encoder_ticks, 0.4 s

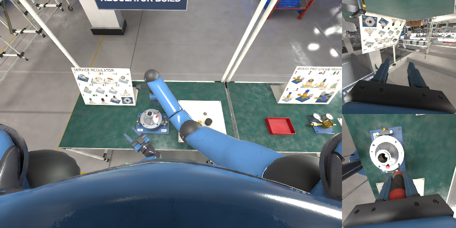R joints -35 34 69 0 -103 122, 533 101 237, 0 0 -100, 100 6 0, 30. L joints -46 -20 83 -89 -96 105, 346 257 176, 65 76 3, -75 63 22, 49. Torso joints 845. Base. Camera 93 1 942, 45 1 -89, 2 -100 0
1650,2438,2835,2045,872,3431,30,1520,1822,2988,1038,952,3239,49,845,0,0,2048

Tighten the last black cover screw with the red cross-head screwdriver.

1651,2442,2831,2047,874,2852,1,1520,1822,2988,1038,952,3239,49,845,0,0,2048
